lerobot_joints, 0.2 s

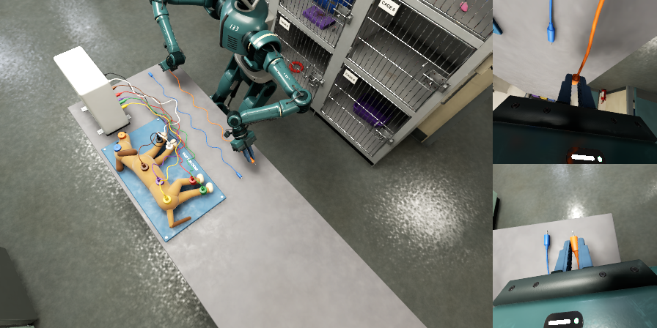R joints 103 13 -125 104 -98 99 -16, 428 -176 63, 18 -68 -71, -97 -25 0, 13. L joints 102 92 -113 113 -129 100 -54, 321 584 96, -9 64 -77, -97 -22 -7, 13. Torso joints 403. Base. Camera 733 1076 1266, -29 -36 -89, -86 51 7
{"right_j1.pos": 102.8, "right_j2.pos": 13.1, "right_j3.pos": -124.8, "right_j4.pos": 104.0, "right_j5.pos": -97.8, "right_j6.pos": 99.2, "right_j7.pos": -16.5, "right_grip.pos": 12, "left_j1.pos": 101.6, "left_j2.pos": 92.0, "left_j3.pos": -113.2, "left_j4.pos": 112.6, "left_j5.pos": -129.4, "left_j6.pos": 100.0, "left_j7.pos": -54.3, "left_grip.pos": 11, "t1.pos": 403.0, "forward.pos": 0.0, "left.pos": 0.0, "turn_left.pos": 0.0}

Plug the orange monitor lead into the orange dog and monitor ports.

{"right_j1.pos": 107.8, "right_j2.pos": 14.8, "right_j3.pos": -123.5, "right_j4.pos": 107.8, "right_j5.pos": -99.9, "right_j6.pos": 98.7, "right_j7.pos": -23.9, "right_grip.pos": 0, "left_j1.pos": 106.0, "left_j2.pos": 87.4, "left_j3.pos": -106.5, "left_j4.pos": 110.6, "left_j5.pos": -118.9, "left_j6.pos": 105.0, "left_j7.pos": -48.4, "left_grip.pos": 0, "t1.pos": 403.0, "forward.pos": 0.1, "left.pos": 0.0, "turn_left.pos": 0.0}
